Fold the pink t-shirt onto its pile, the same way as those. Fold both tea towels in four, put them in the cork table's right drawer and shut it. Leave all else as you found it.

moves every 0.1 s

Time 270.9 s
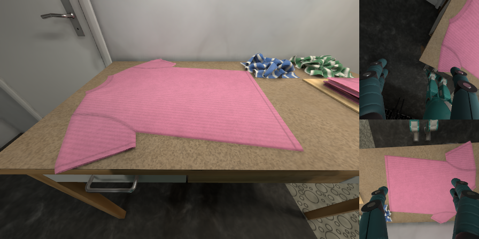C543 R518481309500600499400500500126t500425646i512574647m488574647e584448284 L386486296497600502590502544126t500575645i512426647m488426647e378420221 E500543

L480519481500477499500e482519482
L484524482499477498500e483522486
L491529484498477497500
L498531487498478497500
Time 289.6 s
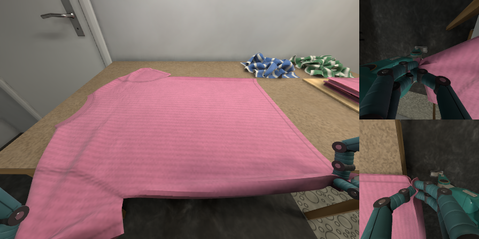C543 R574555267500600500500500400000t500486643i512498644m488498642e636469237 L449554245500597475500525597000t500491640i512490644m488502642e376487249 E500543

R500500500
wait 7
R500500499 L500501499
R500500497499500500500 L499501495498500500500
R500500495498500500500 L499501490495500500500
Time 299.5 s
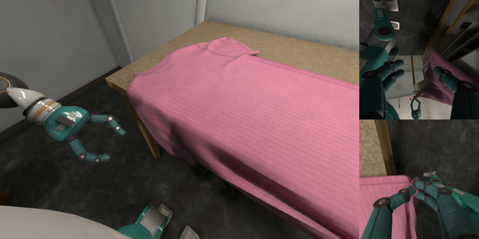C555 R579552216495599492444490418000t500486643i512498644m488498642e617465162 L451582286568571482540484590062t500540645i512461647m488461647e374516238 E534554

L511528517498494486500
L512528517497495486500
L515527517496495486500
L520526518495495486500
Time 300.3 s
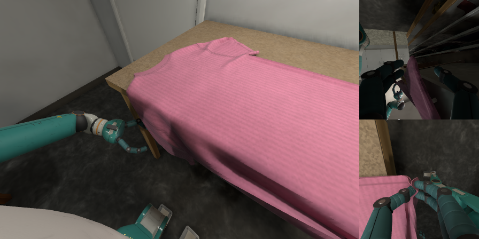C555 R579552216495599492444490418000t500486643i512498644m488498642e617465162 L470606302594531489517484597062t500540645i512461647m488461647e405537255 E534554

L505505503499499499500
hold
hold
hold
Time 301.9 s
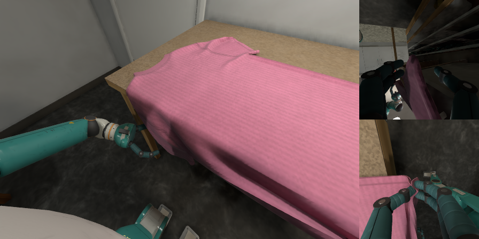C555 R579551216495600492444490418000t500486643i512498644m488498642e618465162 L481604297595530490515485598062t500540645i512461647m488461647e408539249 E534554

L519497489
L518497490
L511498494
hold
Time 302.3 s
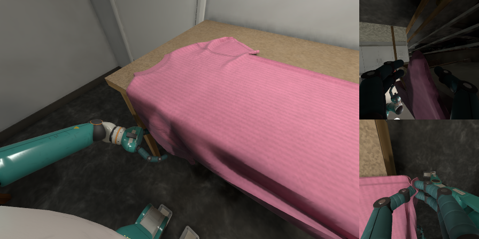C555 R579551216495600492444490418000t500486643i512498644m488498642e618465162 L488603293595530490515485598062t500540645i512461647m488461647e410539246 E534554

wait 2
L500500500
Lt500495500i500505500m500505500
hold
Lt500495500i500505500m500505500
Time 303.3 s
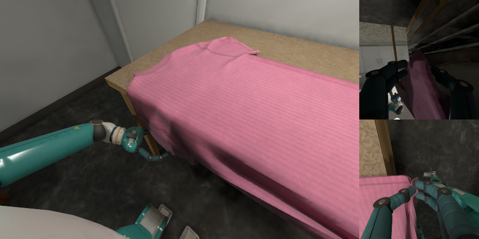C555 R579551216495599492444490418000t500486643i512498644m488498642e618465162 L488603293595530490515485598045t500531645i512469647m488469647e410539246 E534554

Lt500495500i500505500m500506500
Lt500495500i500505500m500506500
Lt500495500i500505500m500506500
Lt500495500i500505500m500506500
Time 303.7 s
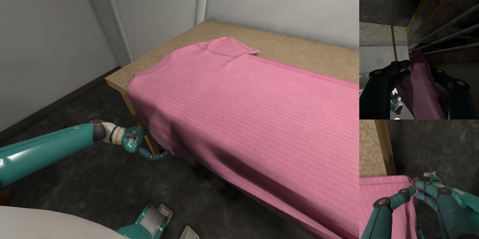C555 R579551216495599492444490418000t500486643i512498644m488498642e618465162 L488603293595530490515485598033t500525645i512475647m488476647e410539246 E534554

Lt500495500i500505500m500506500
Lt500495500i500505500m500506500
Lt500496500i500505500m500506500
Lt500496501i500505500m500506500
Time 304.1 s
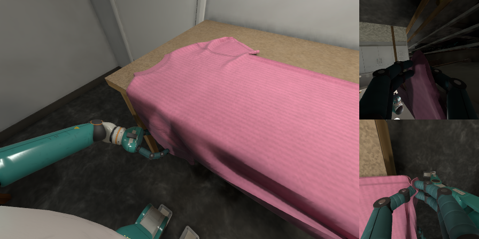C555 R579551216495599492444490418000t500486643i512498644m488498642e618465162 L488603293595530490515485598022t500520645i512480647m488482647e410539246 E534554

Lt500496501i500505500m500506500
Lt500495500i500506500m500506500
Lt500494500i500506500m500506500
Lt500494500i500506500m500506500
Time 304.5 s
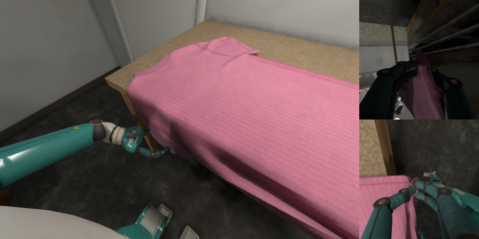C555 R579551216495599492444490418000t500486643i512498644m488498642e618465162 L488603293595530490515485598009t500514646i512486647m488490647e410539246 E534554

Lt500494500i500506500m500507500
Lt500494500i500506500m500507500
Lt500494499i500506499m500507499
Lt500493500i500506500
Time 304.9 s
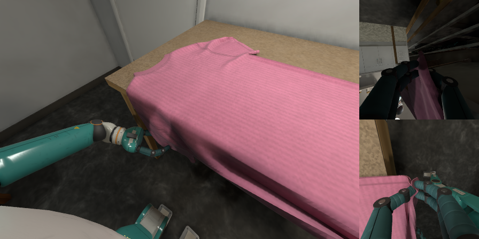C555 R579551216495599492444490418000t500486643i512498644m488498642e618465162 L488603293595530490515485598000t500509647i512492647m488495648e410539246 E534554

Lt500497499i500507499
Li500508499m500504498
Lt500492496i500507497m500508497
Lt500485494i500510495m500512495
Lt500480491i500513493m500516493
Lt500479490i500514492m500516492
hold
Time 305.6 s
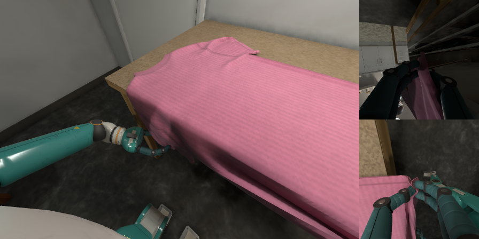C555 R579551216495599492444490418000t500486643i512498644m488498642e618465162 L488603293595530490515485598000t500508647i512493648m488496648e410539246 E534554

hold
Li500515493
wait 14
E497500
E479496
E449490
E419484
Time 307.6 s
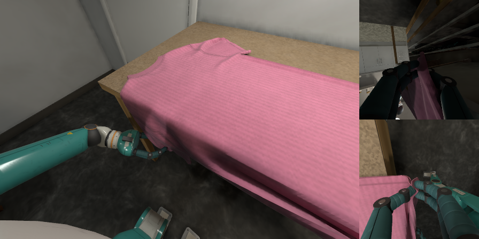C554 R580552222495599491451490414000t500486643i512498644m488498642e623465171 L483604291595530497507485599000t500508647i512492648m488496648e409540238 E530553

E404481
E411482
E439488
hold
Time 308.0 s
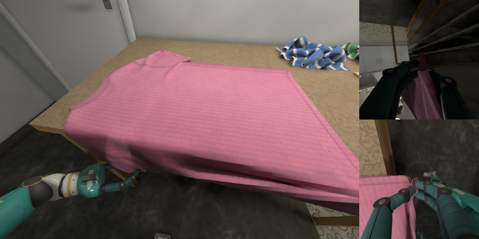C550 R578553251499599490486490402000t500486643i512498644m488498642e636467219 L462605279590530533471485594000t500508647i512492648m488496648e413541202 E508549

hold
hold
hold
hold
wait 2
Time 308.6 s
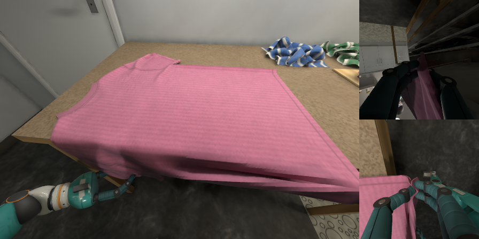C549 R577553254499599490490490401000t500486643i512498644m488498642e637467224 L460605277588530536467485593000t500508647i512492648m488496648e414541199 E506549

Le492497501
Le480493504
Le474491507
Le474490509
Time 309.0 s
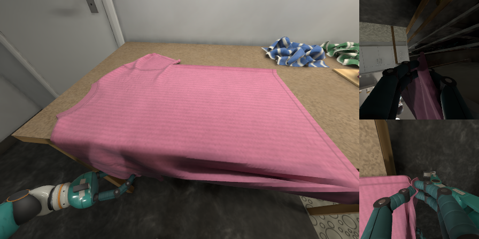C549 R577553254499599490490490401000t500486643i512498644m488498642e637467224 L460605277588530536467485593000t500508647i512492648m488496648e407539200 E506549

Le476489511
Le477489513
Le479489515
Le482490515
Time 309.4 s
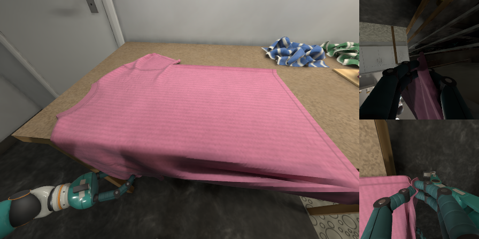C549 R577553254499599490490490401000t500486643i512498644m488498642e637467225 L460605277588530536467485593000t500508647i512492648m488496648e397534206 E506549

L500499502e484490517
Le485490517
Le486490518
Le488490518
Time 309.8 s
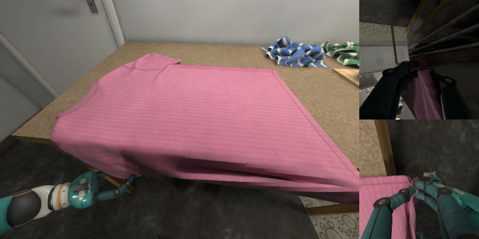C549 R577553254499599490490490401000t500486643i512498644m488498642e637467225 L460605277588530536467485593000t500508647i512492648m488496648e390530213 E506549

Le490490518
Le492490518
Le493491519
Le494491519
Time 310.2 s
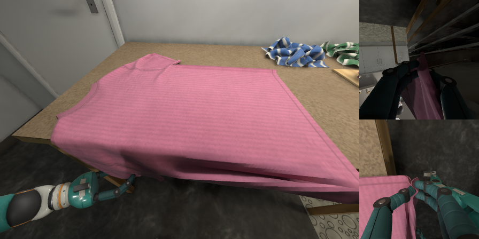C549 R577553254499599490490490401000t500486643i512498644m488498642e637467224 L460605277588530536467485593000t500508647i512492648m488496648e386526222 E506549

Le495491520
L500498501e496491520
L498495493495499498500e492489511
L496490484488498496500
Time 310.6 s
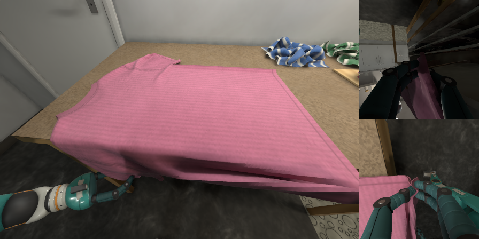C549 R577553254499599490490490401000t500486643i512498644m488498642e637467224 L459604275588530536465491593000t500508647i512492648m488496648e384521229 E506549

L496487478485498495500
L496485479485498494500
L496485480484498494500
L496485482484498494500
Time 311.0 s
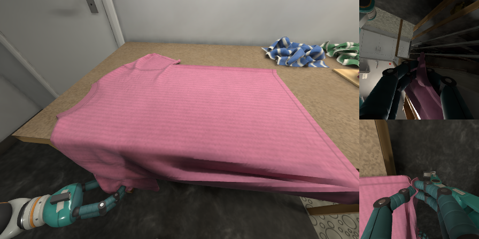C549 R577553254499599490490490401000t500486643i512498644m488498642e637467224 L457597266590531531462517591000t500507646i512492648m488496648e377515227 E506549

L496484484484498494500
R500499500 L497483485484499494500
L497483488485498495500
L497482490485497497500
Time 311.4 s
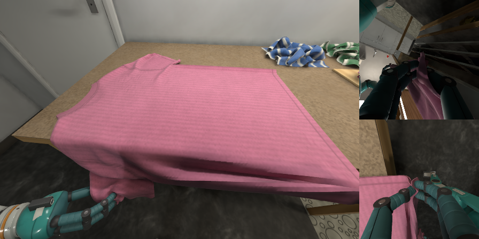C549 R577553254499599490490490401000t500486643i512498644m488498642e637467224 L456590260591531527461541583000t500507646i512492648m488496648e372507227 E506549

L497481490484497498500
L498480491484496499500
R500499500 L498479492484496500500
L498478492484496500500t500482491
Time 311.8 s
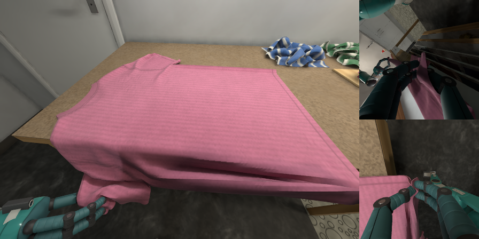C549 R577553254499600490490490401000t500486643i512498644m488498642e637467224 L455581256590537524457560568000t500507646i512492648m488496648e366497228 E506549

R500499501 L498477493484496500500e491472508
R500499501 L498476493484496500500
R500499501 L498476494484496500500
R500499501 L498477494484496500500
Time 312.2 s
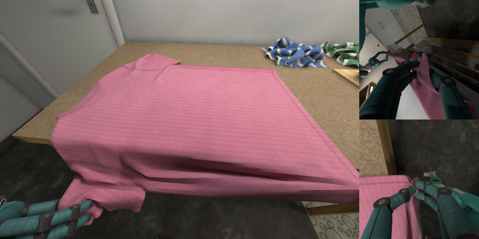C549 R577553254499599490490490401000t500486643i512498644m488498642e637467225 L454571253588543520453574548000t500507646i512492648m488496648e363485230 E506549

R500498501 L498476496484496500500
R500498501 L498475497484496500500
R500498501 L498476498484496501500
R501498501 L499477498484497501500
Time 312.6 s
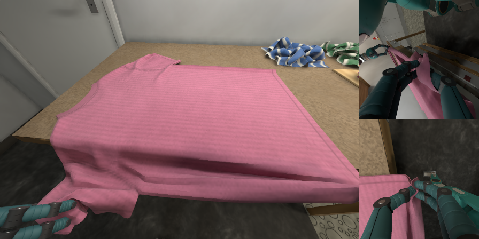C549 R577552255499599490490490401000t500486643i512498644m488498642e637466225 L453560251586549515449582525000t500507646i512493648m488496648e361472233 E506549

R501498501 L499477499484496500500
R500498502499500501500 L499476501485494501500
R500496502498500501500 L499476502485492502500
R500495502498500500500 L500476503485492502500
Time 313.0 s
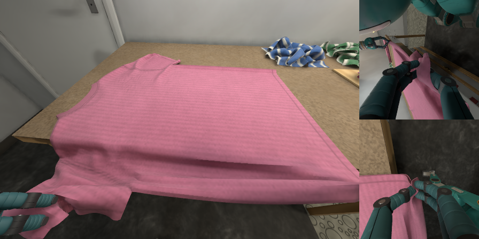C549 R577550255498599488490488401000t500486643i512498644m488498642e637465225 L453550252584554511446584500000t500507646i512493648m488496648e361460233 E506549

R501494503498500500500 L500475505486492502500
R501493504498500500500 L499475507486492502500
R500493505498500500500 L499476507486493502500
R500494504498500500500 L500478507486493501500
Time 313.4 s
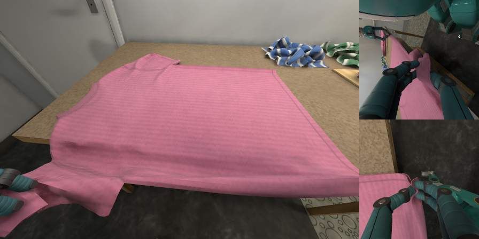C549 R577547257498599485490485402000t500486643i512498644m488498642e636464226 L452539255581558509445580477000t500507646i512493648m488496648e362448231 E506549

R500494504498500500500 L501481507488493501500
R500495504 L500485507490495501500
R500496503499500500500 L500488506492496501500
R501496503499500500500 L499489505493495502500
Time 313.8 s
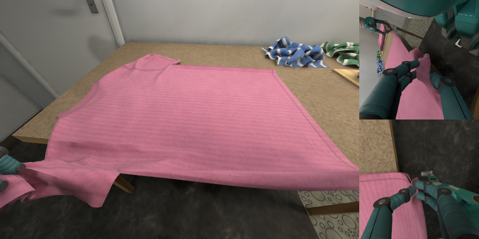C549 R577545259498599483490483402000t500486643i512498644m488498642e636464227 L452533257579561507446575462000t500507646i512493648m488496648e362443227 E506549

R501496503499500500500 L500488506491495502500
R501495505498500500500 L501485509488494501500e499497491
R500494507498500501500 L500483512486492502500e499499490
R500494507497500501500 L500479515485489503500
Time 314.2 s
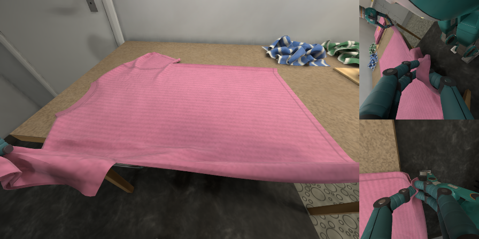C549 R577542261498598481490480402000t500486643i512498644m488498642e636463229 L452526261577564504448565445000t500506646i512493648m488496648e363441224 E506549

R502492508497500500500 L501479517485488503500
R501496508495500500500 L502485517485489502500
R501496511494500500500 L502486520486490501500
R501495512494500501500 L502487524487490502500
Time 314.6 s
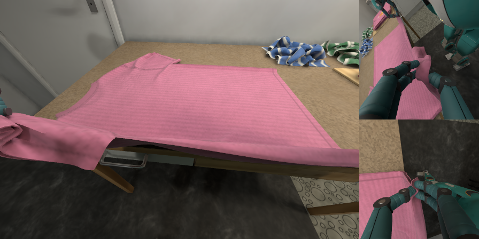C549 R578540264498597474491474404000t500486643i512498644m488498642e634464233 L453520268574567502455551427000t500506646i512493648m488496648e363440225 E506549

R501495512494500501500 L502488525487489502500
R501496513494500500500 L503489526487489502500e506493522
R502497513494500500500 L503491528487489502500e508491525
R502498513494500500500 L502494528487489502500
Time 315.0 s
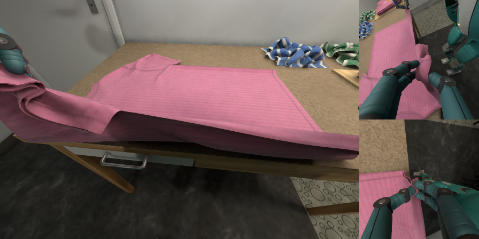C549 R579539271496593464491464407000t500486643i512498644m488498642e631466238 L454516281571570499469531410000t500506646i512493648m488496648e365438235 E506549

R501501512493500501500 L502499527488490501500
R501500513494500501500 L503500528490492501500
R501502513495500500500 L503504529490492501500e514495530
R501504513494500500500 L503509530491492501500e517496532
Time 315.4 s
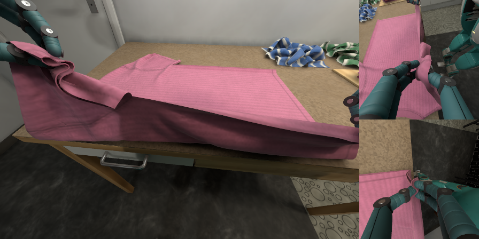C549 R579539275496590457491457410000t500486643i512498644m488498642e628469245 L455516292570571497479517404000t500506646i512493648m488496648e371436247 E506549

R502505513494500500500 L503512531492493500500e517499531
R502504513494500500500 L503514530491493500500
R501506511494500501500 L502517529490492501500
R501506511494500501500 L503517528491492501500
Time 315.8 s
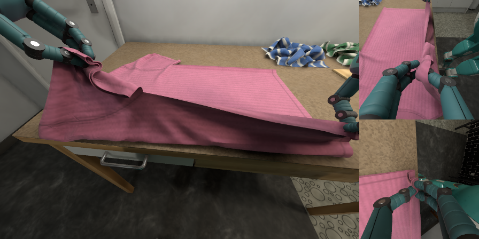C549 R580541281494585447492447416000t500486643i512498644m488498642e623473251 L456524307570571494491501400000t500506646i512493648m488496648e378437261 E506549

R501506510495500500500 L503516526491492501500e519506526
R501506509496500500500 L502516524490491501500e522502525
R501505508497500500500 L502515522490489501500e523501524
R501505508497500500500 L502516521489488501500e523502522
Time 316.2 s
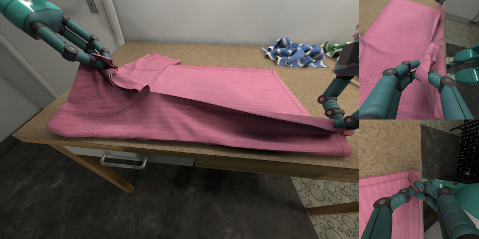C549 R580544285494581442492442419000t500486643i512498644m488498642e618476256 L457531317570571493506485401000t500506646i512493648m488496648e387439272 E506549

R500507507497500500500 L502519519488488501500e526504523
R500505507498500500500 L502519519489488501500e527504522
R501506506498500500500 L502520518489488501500e529506521
R501507505497500500500 L501521517488488501500e530509521
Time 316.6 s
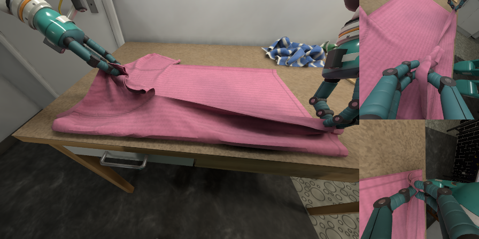C549 R580546288494579439492439421000t500486643i512498644m488498642e615478259 L458540325571570493524467408000t500506646i512493648m488496648e399441282 E506549

R501506505497500500500 L502520516489488501500e530511519
R500508504497500500500 L501521511491490501500e523513514
R500505504498500500500 L501510506e510507506
R500503502 L500503501499498500500e502502501
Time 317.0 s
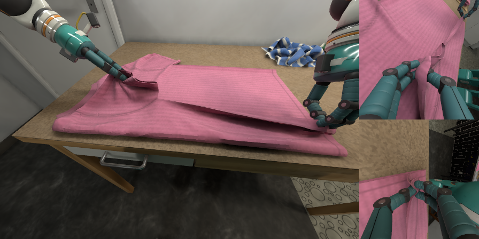C549 R580549290494576436492436424000t500486643i512498644m488498642e611481262 L459546330571570494534458416000t500506646i512493648m488496648e409446288 E506549

hold
hold
L500500500
hold
hold
